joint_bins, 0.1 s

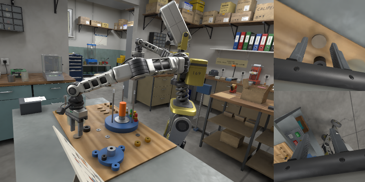R joints 107 70 -87 104 -79 107 -94, 400 -350 1151, 0 0 -100, -76 -65 0, 47. L joints 86 54 -117 51 -72 65 -122, 499 503 893, 0 0 -100, 90 -43 0, 52. Torso joints 484. Base. Camera 109 1113 1301, 18 -95 -26, -97 -21 9

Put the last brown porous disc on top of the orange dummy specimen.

128 128 128 128 128 128 128 108 125 127 129 126 129 126 127 120 128 128 128 128
